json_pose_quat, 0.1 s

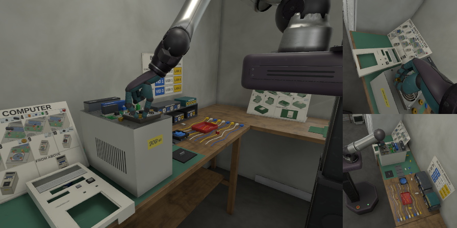R 409 253 271, 0 -1 -100, 79 62 -1, 8, tips 16 34 124, 23 57 125, 6 57 125, -10 43 56, -22 42 51. Base. Camera -27 614 422, 63 -73 -26, -76 -65 0
{"arm": {"position": [0.409, 0.253, 0.271], "rotation": [0.002, 0.436, 0.900, -0.006], "gripper": 0.008, "thumb": [0.016, 0.034, 0.124], "index": [0.023, 0.057, 0.125], "middle": [0.006, 0.057, 0.125], "ring": [-0.010, 0.043, 0.056], "little": [-0.022, 0.042, 0.051]}, "base": [0.000, 0.000, 0.000]}

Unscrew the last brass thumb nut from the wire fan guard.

{"arm": {"position": [0.410, 0.252, 0.272], "rotation": [0.002, 0.109, 0.994, 0.000], "gripper": 0.000, "thumb": [0.015, 0.047, 0.120], "index": [0.022, 0.052, 0.123], "middle": [0.006, 0.053, 0.123], "ring": [-0.010, 0.043, 0.055], "little": [-0.021, 0.042, 0.051]}}
